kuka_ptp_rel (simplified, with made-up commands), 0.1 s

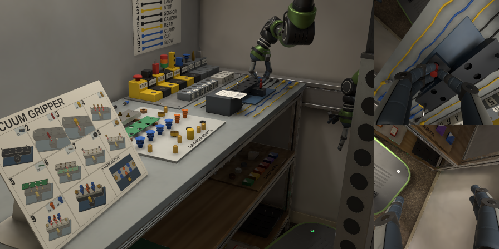R joints 14 -34 74 14 -48 16, 147 -236 720, 44 -24 -87, 64 -60 49, 126, tips 0 -75 146, 12 74 147, -12 74 147. L joints -44 14 76 -36 -94 -83, 451 -63 945, -3 -6 -100, 59 81 -6, 2, tips 0 9 145, 12 -10 146, -12 -11 147. Torso joints 823. Base. Camera -642 1526 1440, 65 -67 -35, -71 -70 1

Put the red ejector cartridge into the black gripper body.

R: PTP_REL {A1 -0.06, A2 0.00, A3 0.00, A4 0.01, A5 0.01, A6 0.05}
L: PTP_REL {A1 0.02, A2 0.02, A3 -0.38, A4 0.01, A5 0.30, A6 0.19}
L: GRIP(0.0)
